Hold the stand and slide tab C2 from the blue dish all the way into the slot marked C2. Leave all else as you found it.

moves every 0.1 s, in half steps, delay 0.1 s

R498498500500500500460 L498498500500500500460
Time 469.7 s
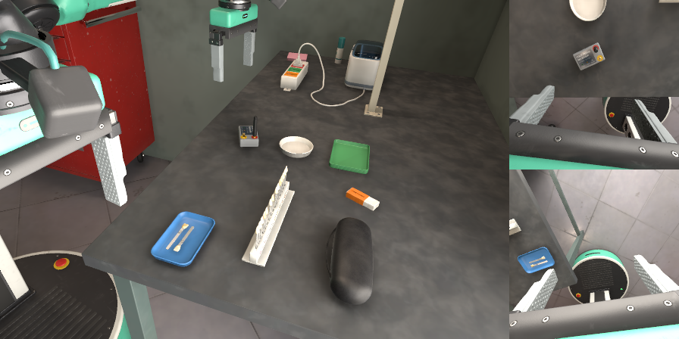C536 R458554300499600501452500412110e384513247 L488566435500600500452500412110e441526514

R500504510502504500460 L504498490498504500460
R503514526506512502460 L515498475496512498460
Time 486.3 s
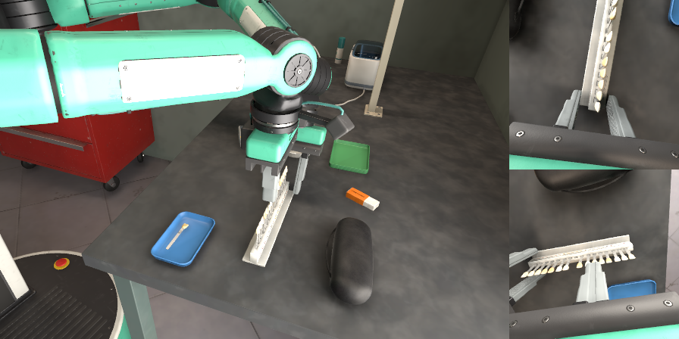C536 R506588358500600500469500405000e422527315 L516605385489594468405500531048e473525476

L498498500
hold
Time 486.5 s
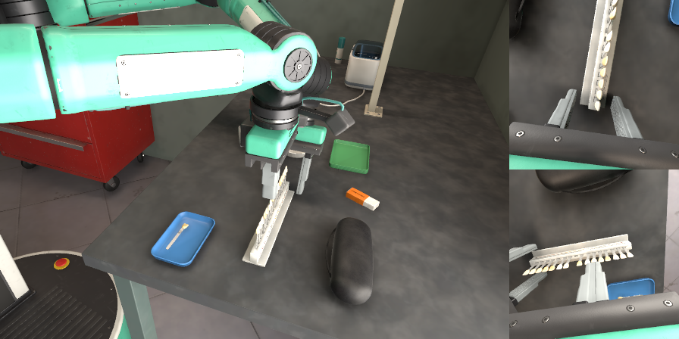C536 R505587357500600500469500405000e422527315 L516605385489594468405500531050e473525476

R496498500
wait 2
R496474496500500500540 L498478506
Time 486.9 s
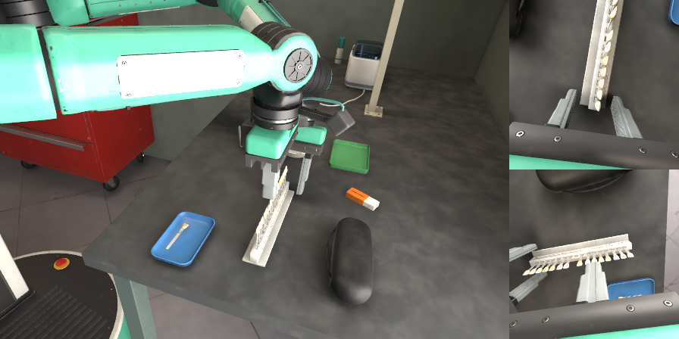C536 R505587358500600500469500405000e422527315 L516605385489594468405500531050e473525476

R494450492500500500540 L502454514
R489436484500500500540 L505432522
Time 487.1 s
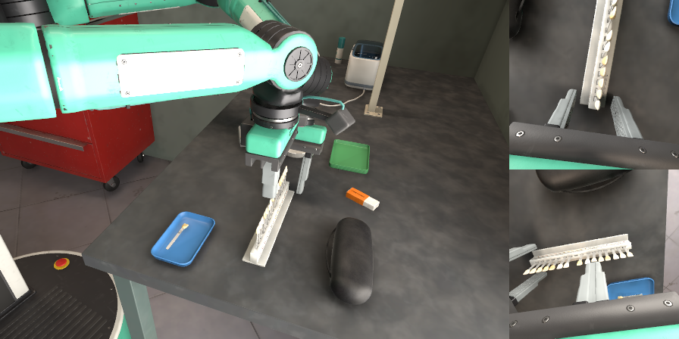C536 R506584357500600500469500405012e422524314 L516602386489594468405500531050e472524478

R487436476500500500537 L505420526e487476518
R487448464 L505420526e489474514
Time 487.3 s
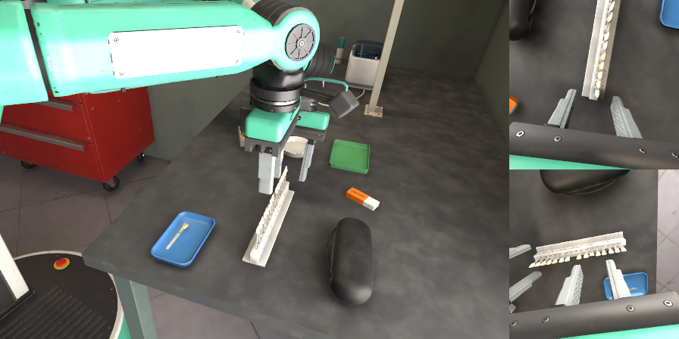C536 R505577355500600500469500405052e421520312 L517595389489594467405500531050e470522481

R485460459 L505430522e490482512
R485474465 L505448518e494486506
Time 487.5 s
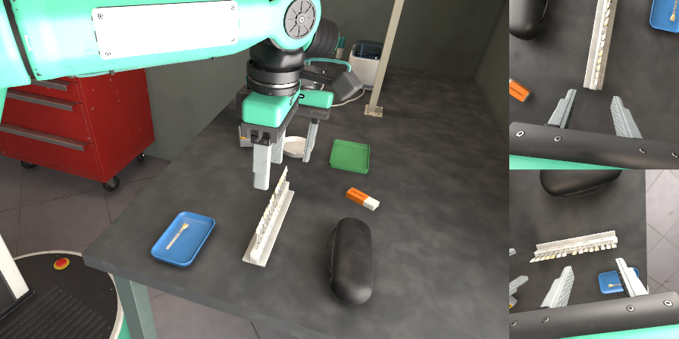C536 R503571351500600500469500405060e420517307 L518586391489594467405500531050e468519483

R487484472 L502464512e496494504
R491492484 L500480506e500500500
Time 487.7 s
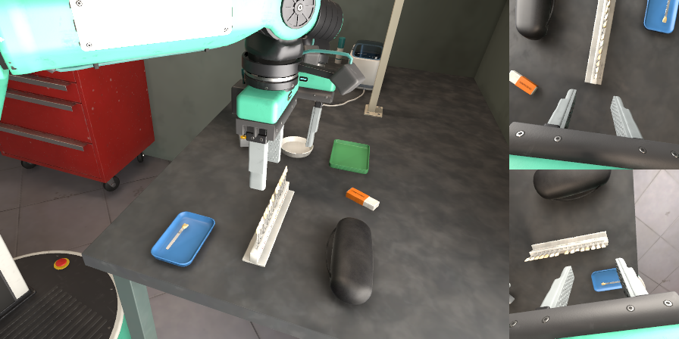C536 R502569347500600500469500405060e419516303 L519581393489594467405500531050e468518484

Le502498496
hold
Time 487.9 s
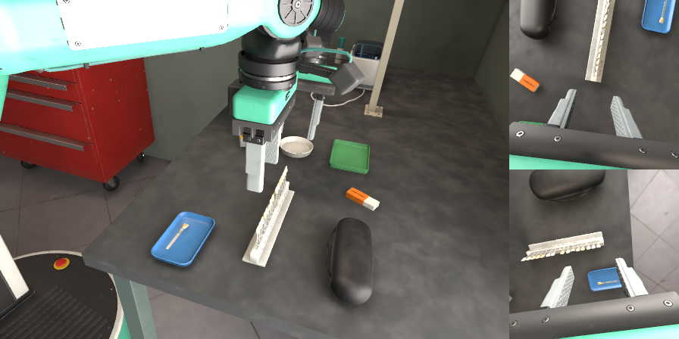C536 R502569346500600500469500405060e419516303 L519580394489594467405500531050e468518484

hold
hold
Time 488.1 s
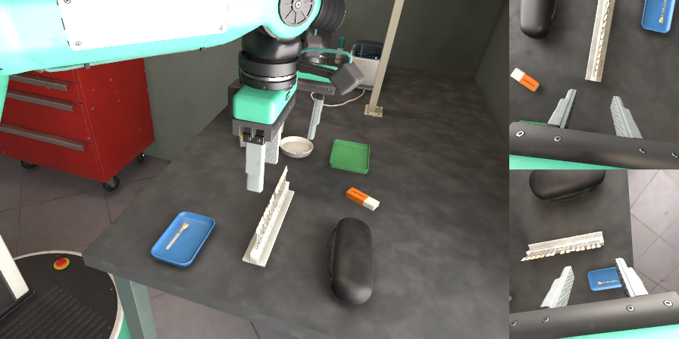C536 R502569346500600500469500405060e419516303 L519580394489594467405500531050e467518484

hold
hold
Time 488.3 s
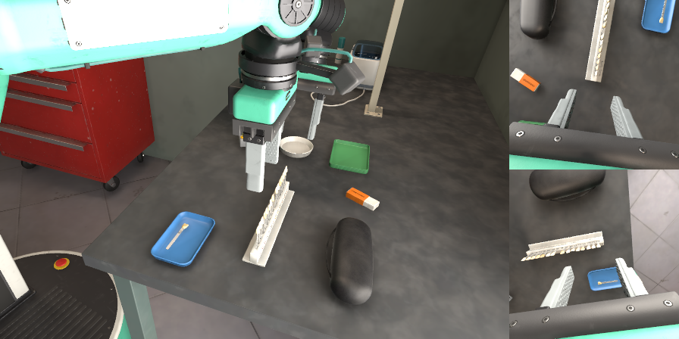C536 R502569346500600500469500405060e419516303 L519580394489594467405500531050e467518484

hold
hold
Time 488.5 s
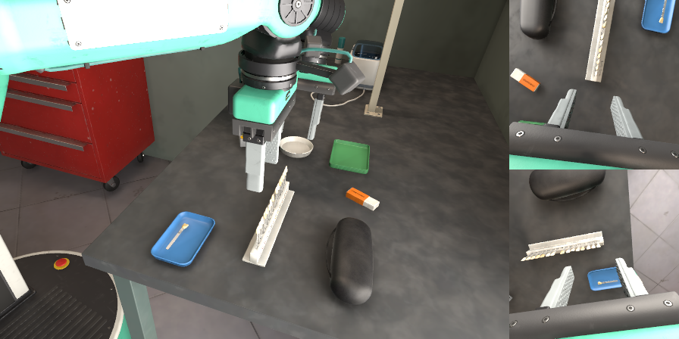C536 R502569346500600500469500405060e419516303 L519580394489594467405500531050e467518484

hold
hold
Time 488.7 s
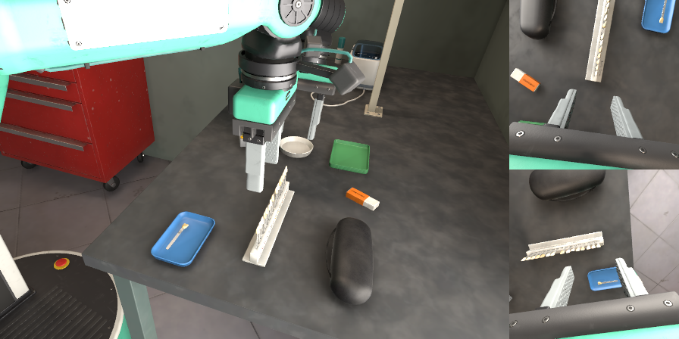C536 R502569346500600500469500405060e419516303 L519580394489594467405500531050e468518484

done
